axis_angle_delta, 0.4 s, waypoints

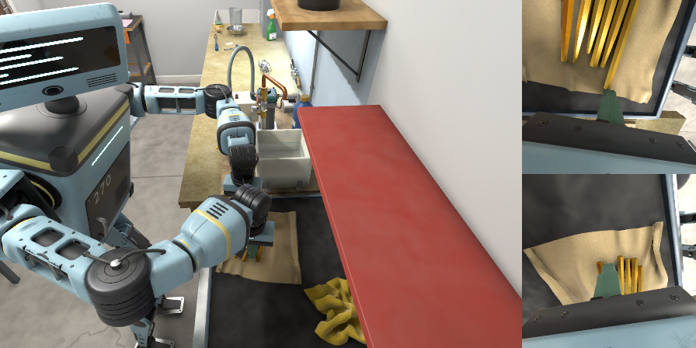R 528 -133 27, 0 0 -100, -100 1 0, 0. L 480 42 17, -1 0 -100, -100 3 1, 0. Base. Camera 590 -599 746, -6 74 -67, 100 9 0

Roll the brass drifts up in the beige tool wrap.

right position: 0.0 0.0 0.1; rotation: 0.37 -0.93 -0.08 0.1
left position: -0.1 -2.2 0.1; rotation: -0.30 -0.95 -0.11 0.1; gripper: 0.0
base: 0.0 0.0 0.0
